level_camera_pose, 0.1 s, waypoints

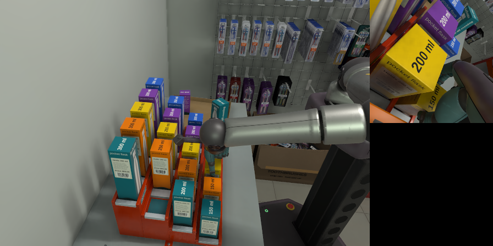R 100 605 590, 11 99 -9, 13 7 99, 47, tips 16 14 124, 24 77 125, 6 76 125, -10 43 56, -22 42 51. Base. Camera 721, 1 59 81, 100 -1 0
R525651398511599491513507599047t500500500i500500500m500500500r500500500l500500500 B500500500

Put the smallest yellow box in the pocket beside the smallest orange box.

R525652397511599491513508599033t501519497i499489498m500491498r500499501l501499501
